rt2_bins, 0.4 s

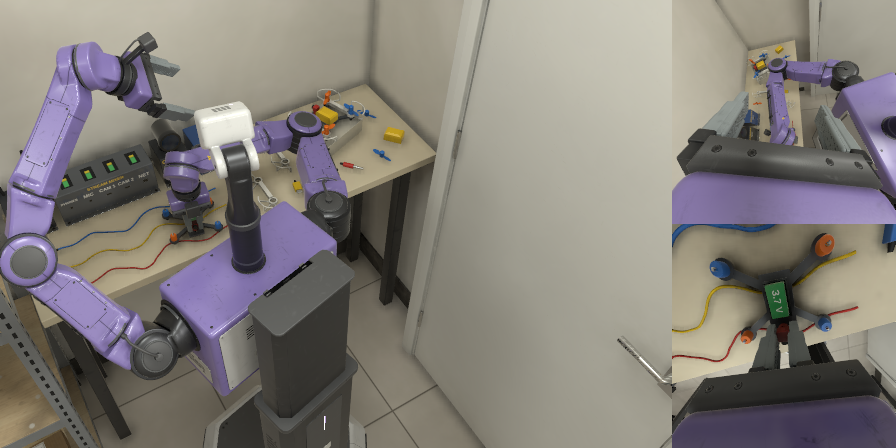R 382 -77 48, 4 -2 -100, -39 -92 0, 17. L 306 -62 512, -6 -78 -63, -86 36 -37, 94. Base. Camera -637 470 1318, 46 -48 -75, -71 -71 2

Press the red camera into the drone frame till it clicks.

0 128 128 121 128 128 128 255 128 128 128 128 128 128 0 128 128 128
